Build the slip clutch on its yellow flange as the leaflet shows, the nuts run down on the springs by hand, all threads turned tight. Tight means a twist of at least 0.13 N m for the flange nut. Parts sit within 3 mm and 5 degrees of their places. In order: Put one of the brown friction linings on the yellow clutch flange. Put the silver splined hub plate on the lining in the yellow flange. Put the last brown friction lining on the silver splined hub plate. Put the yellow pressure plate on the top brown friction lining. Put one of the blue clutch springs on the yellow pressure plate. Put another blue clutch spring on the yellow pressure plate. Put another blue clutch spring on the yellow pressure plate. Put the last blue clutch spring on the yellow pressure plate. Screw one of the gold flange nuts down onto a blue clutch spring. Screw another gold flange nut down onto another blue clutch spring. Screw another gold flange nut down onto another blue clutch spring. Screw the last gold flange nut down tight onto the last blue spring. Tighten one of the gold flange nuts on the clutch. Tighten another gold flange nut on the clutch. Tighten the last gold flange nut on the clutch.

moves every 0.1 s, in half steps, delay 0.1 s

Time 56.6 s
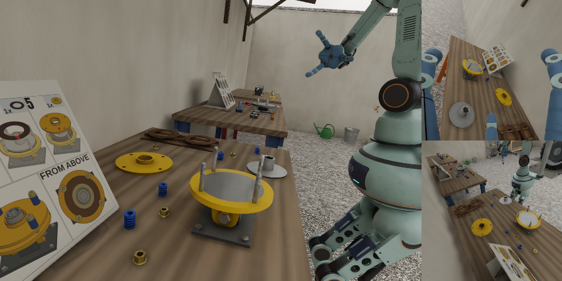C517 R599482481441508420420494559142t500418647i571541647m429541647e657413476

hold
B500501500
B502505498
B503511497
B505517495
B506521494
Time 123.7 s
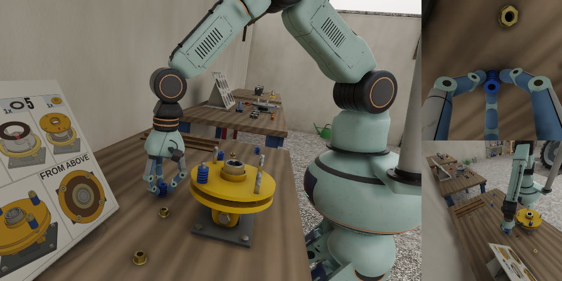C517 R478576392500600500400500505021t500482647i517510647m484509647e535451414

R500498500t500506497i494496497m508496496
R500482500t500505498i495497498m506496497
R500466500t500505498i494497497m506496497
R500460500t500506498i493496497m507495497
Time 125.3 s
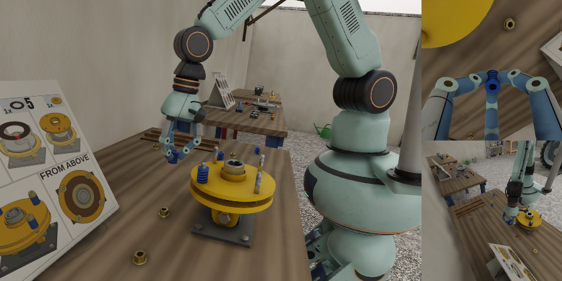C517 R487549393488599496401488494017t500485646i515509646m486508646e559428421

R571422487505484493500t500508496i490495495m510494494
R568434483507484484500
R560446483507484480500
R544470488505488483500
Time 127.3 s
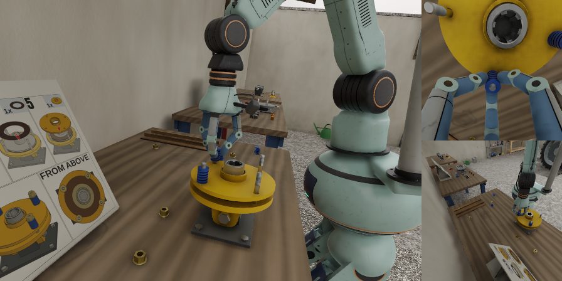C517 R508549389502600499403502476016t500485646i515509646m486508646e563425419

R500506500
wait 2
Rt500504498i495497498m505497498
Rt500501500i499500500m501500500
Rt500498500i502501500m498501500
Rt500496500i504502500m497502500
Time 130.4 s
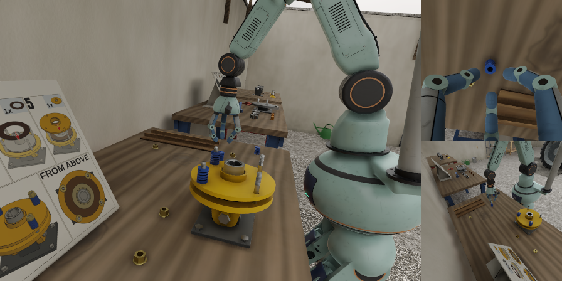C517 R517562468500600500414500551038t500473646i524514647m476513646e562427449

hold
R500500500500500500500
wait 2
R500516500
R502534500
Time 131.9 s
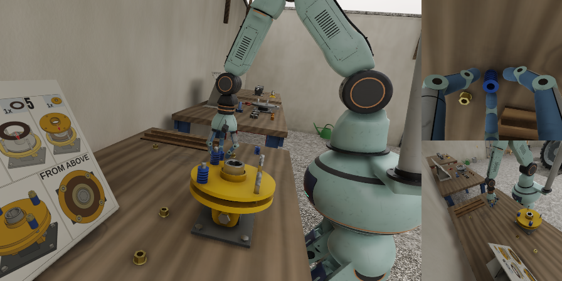C517 R517576468500600500414500551038t500473646i523513647m476513646e553435453

Rt500504498i493496497m506497498
Rt500506500i495497500m505498500
Rt500504501i497498501m503498501
Ri498499501m502499501
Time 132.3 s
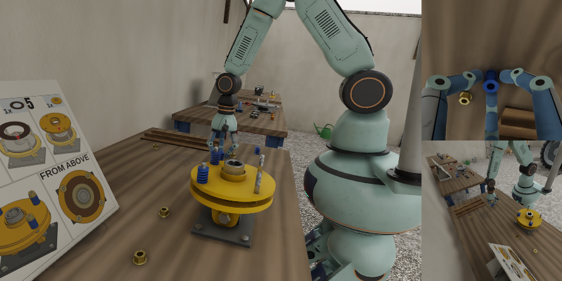C517 R517576468500600500414500551025t500479646i517510646m482511646e553435453

Rt500503500i497498500m504498500
Rt500504498i496498498m504498498
Rt500507497i492495496m508495496
Rt500509496i489494494m510494494
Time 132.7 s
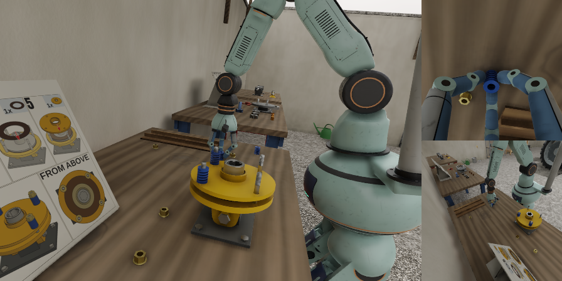C517 R517576468500600500414500551019t500482646i515509646m485509646e553435453

R500496500i490494495m510494495
R500482500m509495496
R502466500
R502460500
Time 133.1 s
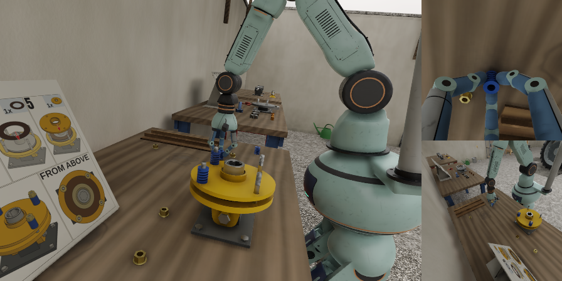C517 R517572468500600500414500551017t500483646i513508645m485508645e555432452

R500464500
R500478500
hold
hold
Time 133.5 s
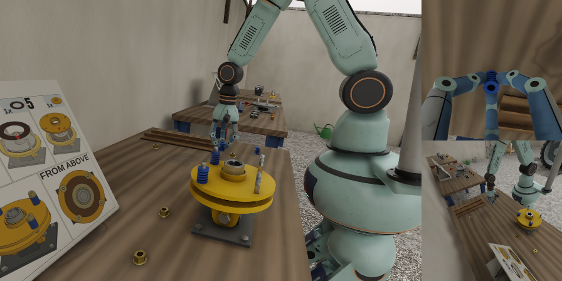C517 R517567468500600500414500551017t500483646i513508645m485508645e559429450

hold
R502486487500492502500
R505470471503484504500
R509454448503478507500
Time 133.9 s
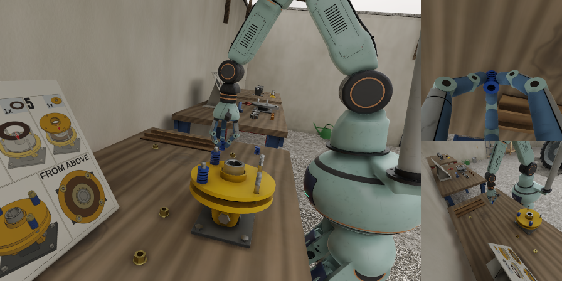C517 R518564465498600501411498546017t500483646i513508645m485508645e562427448

R511444427504474509500
R514440412505470513500
R517438403503466516500
R518440399501462516500
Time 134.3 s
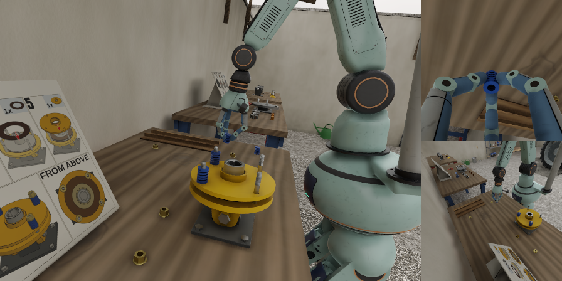C517 R520551447488599503404487524017t500483646i513508645m485508645e578417437

R517444397501456516500
R519450395503450514500
R521456392501446508500
R522462388502444500500
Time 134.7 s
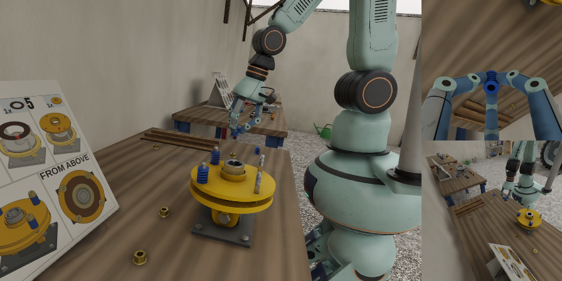C517 R525539423477597499403478488017t500483646i513508645m485508645e596413434

R522466388503448493500
R522468386505452485500
R522470386506456479500
R519474393508462478500
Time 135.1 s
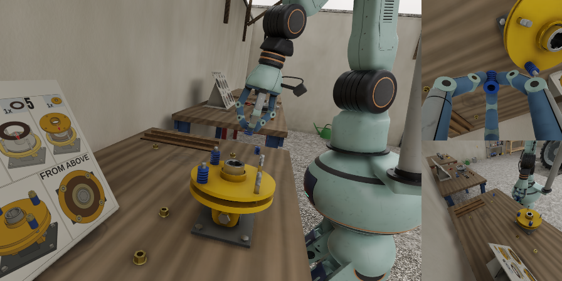C517 R530532399487599497413488453017t500483646i513508645m485508645e596413433

R519480403508468478500
R513494428505474483500
R508504456502480487500i492494496m510496496
R504506479501488494500
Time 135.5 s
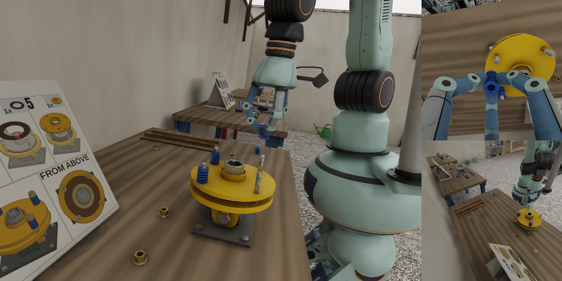C517 R534530383500600502423501436017t500483646i513508645m485509646e588414427

hold
hold
hold
R500516500498500500500
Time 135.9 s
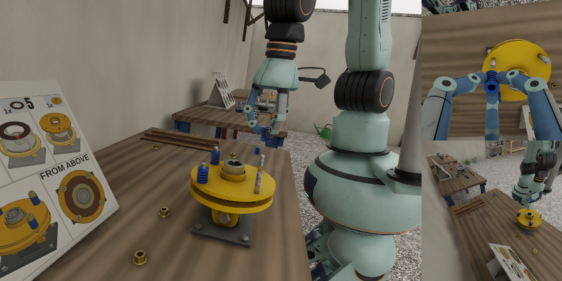C517 R534531382500600502425501434017t500484646i514508646m486509646e587415426

R500532498
R500534498498500500500
R500528498
R502524500
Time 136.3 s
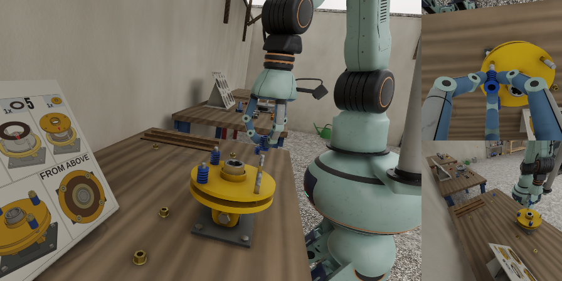C517 R534537382500600500425500434017t500484646i514508646m486509646e583416424

R500524500i490495495m508494495
R500534500
R500544500
R500542500
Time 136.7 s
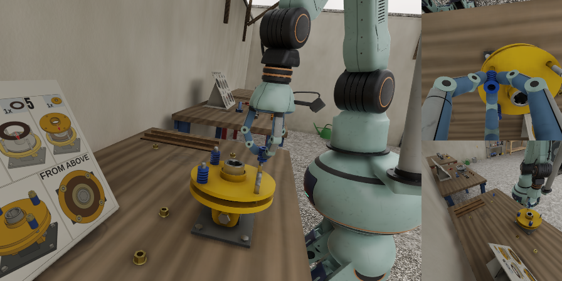C517 R534545382500600500425500434017t500483646i513508646m486508645e579418420

R500534500
R500518500
hold
hold
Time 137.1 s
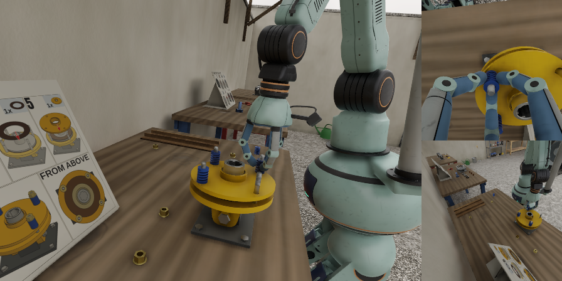C517 R534550382500600500425500434017t500483646i513508646m485508645e576419418

Rt500506498i493495497m507497497
Rt500502499i498498499m502499499
Rt500499500i501501500m499500500
Rt500497500i503502500m497501500
Rt500495500i504503500m496502500
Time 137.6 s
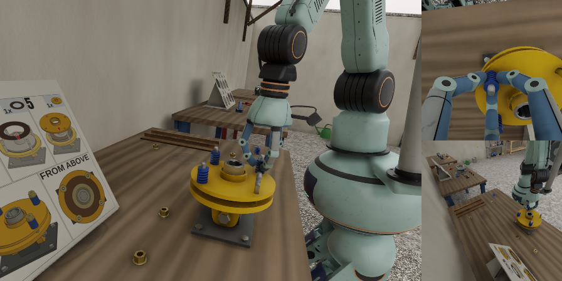C517 R534550382500600500425500434019t500482646i515509646m484509646e576419418

Rt500491500i508505500m492505500
Rt500493500m494504500
Ri505502501m496503501
R500496500
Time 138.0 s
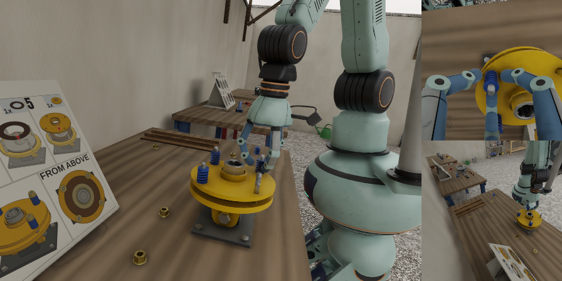C517 R534549382500600500425500434036t500474646i522513646m478513646e576419418

R500480500
R501460504500502500500
R500442520499512504500
R496436545496522509500
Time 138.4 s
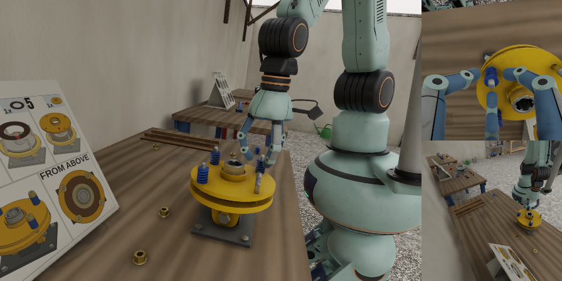C517 R534543382499600500423499436038t500473646i523513647m477514647e582416423

R493450581493532516500
R490472608491536518500
R485488619491538518500
R484496621493542518500
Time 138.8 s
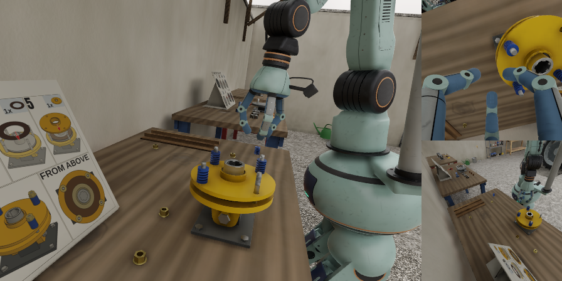C517 R531534401487599495411486457038t500473646i523513647m477514647e599412434

R483504617494544513500
R483510619496546509500
R488520620499550504500
R498528618500552500500
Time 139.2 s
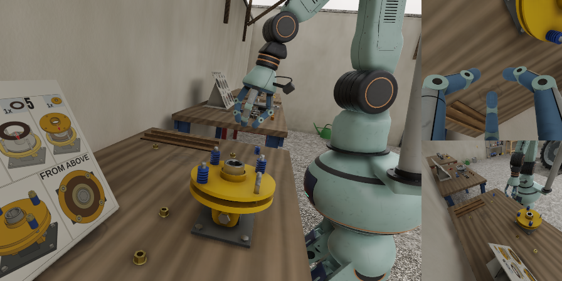C517 R527535428477597496403477489038t500473646i523513647m477514647e603412434

R509534616499552496500
R521538614499552492500
R535542610498550490500
R546542605496546491500
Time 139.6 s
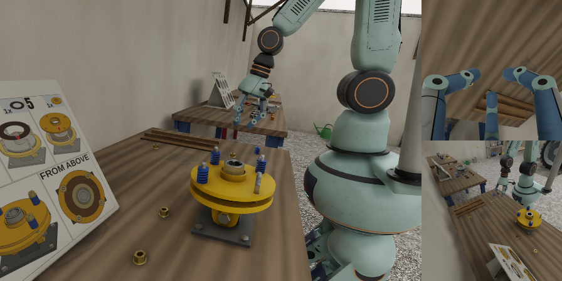C517 R532544456482598502407482532038t500473646i523513647m477514647e594413436

R554542604494542489500
R557542601494538489500
R561542599492536491500
R563540596491534494500
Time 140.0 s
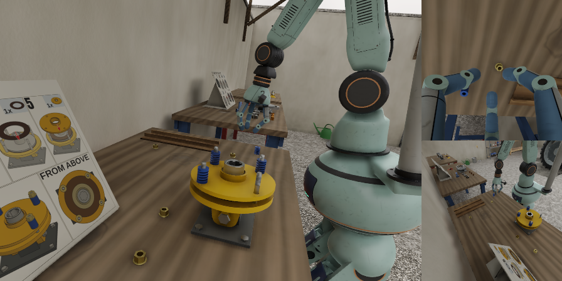C517 R542551475488599501418490556038t500473646i523513647m477514647e585416445

R562540592491532494500
R555540579491528494500
R541536557493524495500
R525528534495520497500
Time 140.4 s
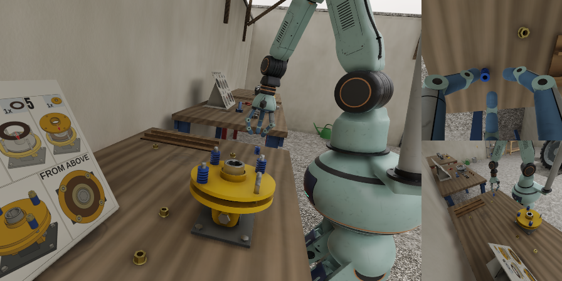C517 R555560494492600495433498574038t500473646i523513647m477514647e580421460

R511516514498512498500
R503506504
hold
hold
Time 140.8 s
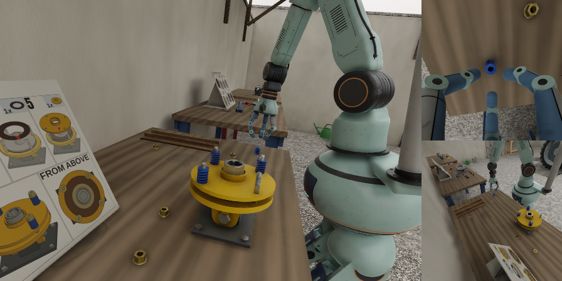C517 R557562497492599494438500579038t500473646i523513647m477514647e580423463

R500518500
R500534498
R498546498
R498550498
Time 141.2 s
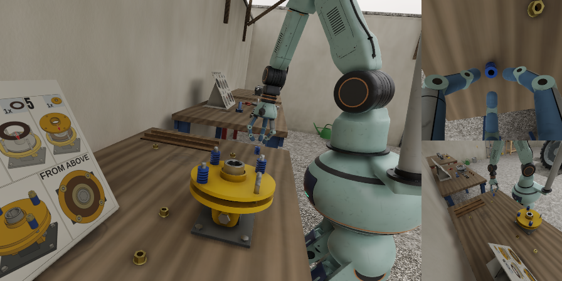C517 R557569496493600494438500579038t500473646i523513647m477514647e576426468

R498542498
R498530498
R500516498
hold
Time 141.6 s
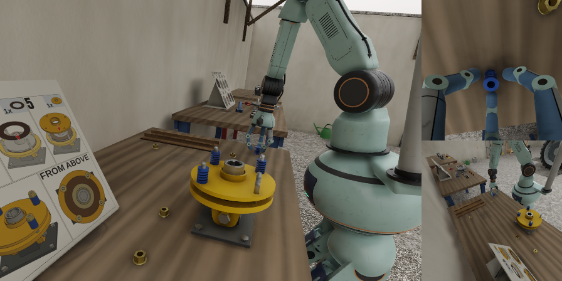C517 R557576496493600494438501579038t500473646i523513647m477514647e572431474

R500500500
hold
Rt500505501i495497500m505497500
Rt500510501m509494500
Rt500507500i495497500m504497500
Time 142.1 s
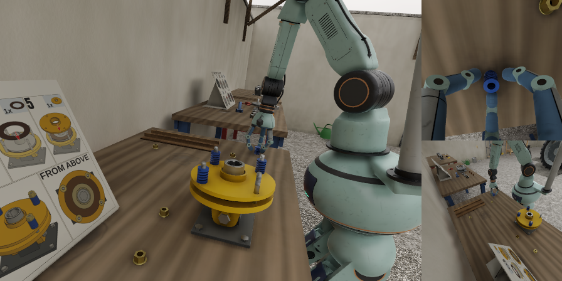C517 R557576496493600494438500579029t500478647i520511647m480512647e572431474

Rt500506500i495497500m505497500
Rt500503499i496498499m503498499
Rt500506498i493496497m507496497
Rt500509496i489494494m511494494
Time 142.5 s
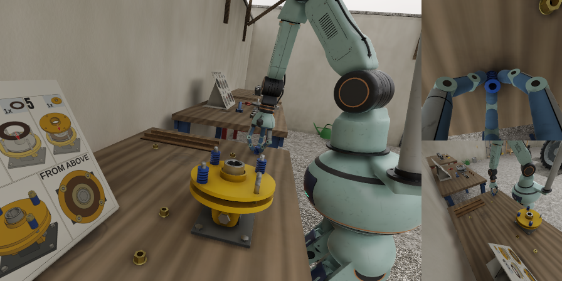C517 R557576496493600494438500579019t500483647i516509646m484509647e572431474

Rt500509496m511494494
R500498500
R500482500m510494495
R500466500
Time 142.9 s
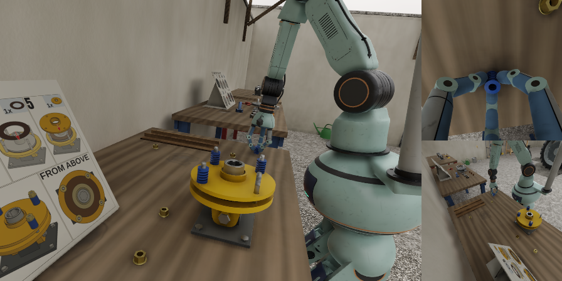C517 R557574496493600494438500578017t500485646i515508646m485509646e573430472

R502460498
R502464500
R500478500
hold
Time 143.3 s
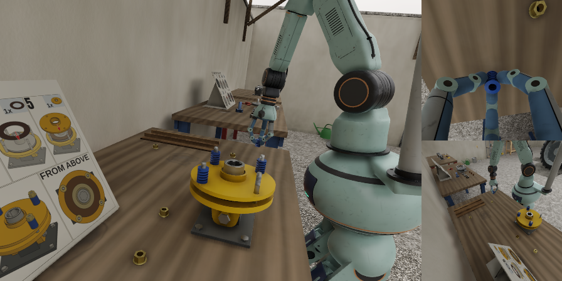C517 R557567496492600494438500579017t500485646i515508646m485509646e577425467

R500500500
hold
R500498498500498500500
R492490489502490502500
R481478475503480504500
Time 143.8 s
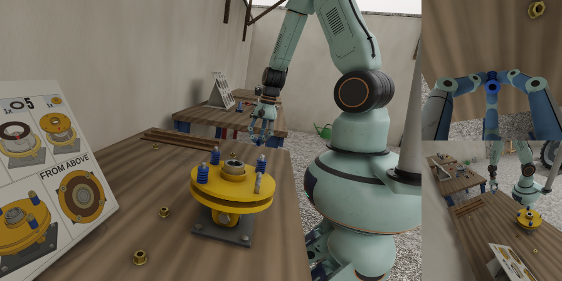C517 R557567496492600494437500578017t500485646i515508646m485509646e577424465

R465466452505470503500
R450456430505464505500
R442454415506464509500
R438454408506462511500
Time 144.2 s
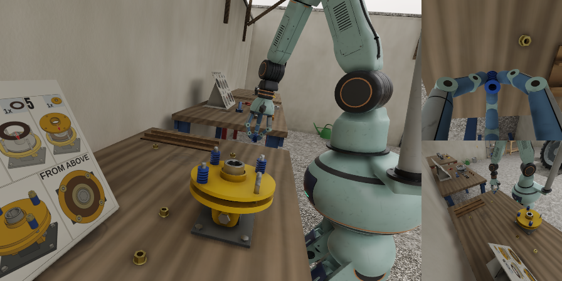C517 R548559483490599496421495561017t500485646i515508646m485509646e581419451

R441454403506460511500
R443454399504460511500
R446458396504458511500
R450460393504454511500
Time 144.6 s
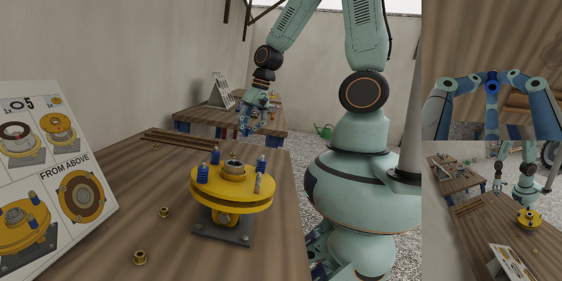C517 R535549462483599497407485534017t500485646i515508646m485509646e589414438

R457462390504454511500
R465464387504452511500
R472466381506450509500
R478470380505450507500i490496495m510493495
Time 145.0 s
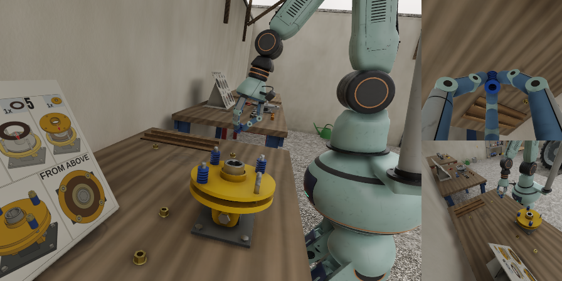C517 R526541437477597495403476498017t500485646i515508646m485509646e597413434

R486472381507450505500
R493474377508448501500
R500478378507450497500
R503480375507452493500
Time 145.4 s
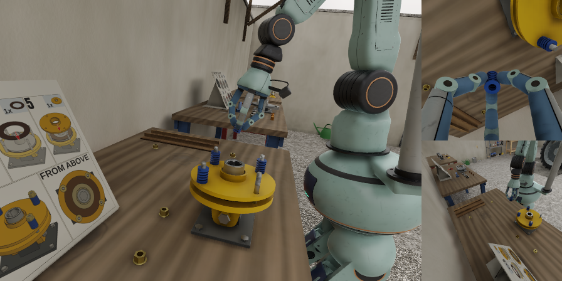C517 R524535410477597493411476460017t500484646i515509646m485508646e597413434

R505480375508452488500
R507482375508454486500
R507484375507456482500
R508486377507454480500
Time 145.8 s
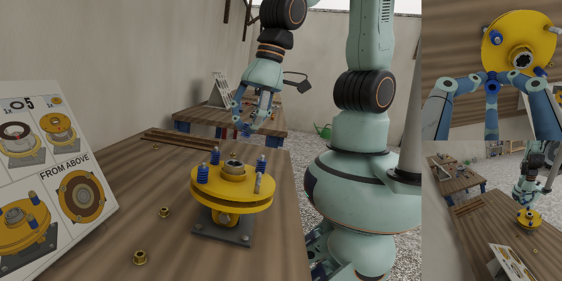C517 R526530383488599494429487430017t500484646i515509645m485508646e587415426

R507492383506454479500
R505496393506458479500i491496496
R502504424503466483500
R501510461500474490500
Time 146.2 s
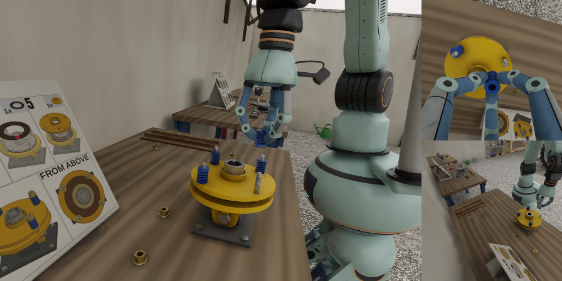C517 R528529359504600499455501411017t500484646i515509646m485508646e576420413

R500506488
R500502498
R500502500498500500500
hold
